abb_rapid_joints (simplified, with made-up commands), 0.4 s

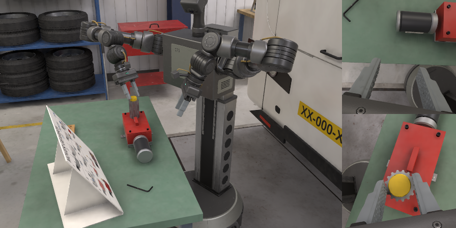R joints 106 38 -91 131 -56 11 -79, 416 -83 1025, 1 53 -85, 100 0 0, 39. L joints 129 55 -101 138 -69 12 -41, 442 253 1076, 33 -27 -91, -64 -77 0, 54. Torso joints 690. Base. Camera 1262 1070 1633, -62 -65 -45, -72 69 -1
T_ROB_R: MoveAbsJ [106.1,38.2,-90.6,131.2,-56.0,10.9,-79.0], v10, fine, tool0;
T_ROB_R: g_MoveTo 38.5;
T_ROB_L: MoveAbsJ [128.7,55.1,-101.1,138.3,-69.1,11.7,-41.4], v10, fine, tool0;
T_ROB_L: g_MoveTo 53.6;
Set_torso [690.0];
Set_base [0.0,0.0,0.0];

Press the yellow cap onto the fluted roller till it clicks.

T_ROB_R: MoveAbsJ [106.3,38.1,-90.4,131.1,-56.1,11.3,-78.9], v10, fine, tool0;
T_ROB_R: g_MoveTo 45.4;
